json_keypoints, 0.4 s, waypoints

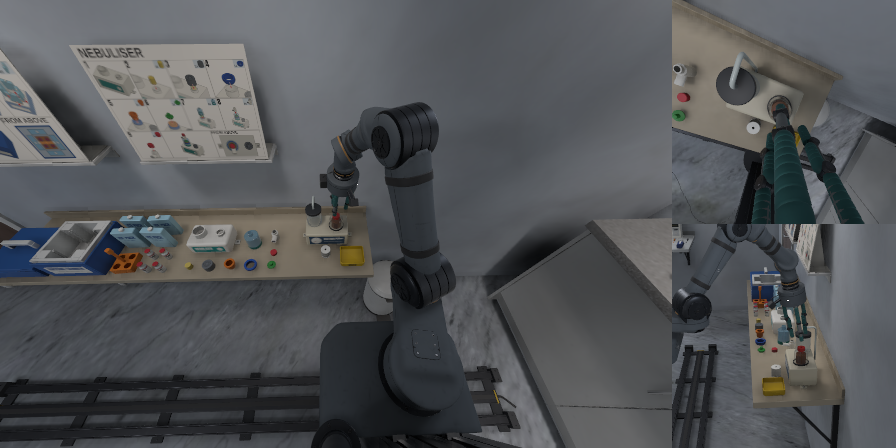R 591 142 207, 19 7 -98, 89 -43 14, 46. Camera 15 166 842, 61 -2 -79, -3 -100 0
{"arm": {"points": [568.7, 133.7, 324.2, 562.0, 155.9, 201.9, 620.5, 127.7, 211.2]}}

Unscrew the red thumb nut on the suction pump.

{"arm": {"points": [597.1, 146.6, 281.9, 570.3, 164.5, 161.8, 625.7, 129.5, 162.1]}}
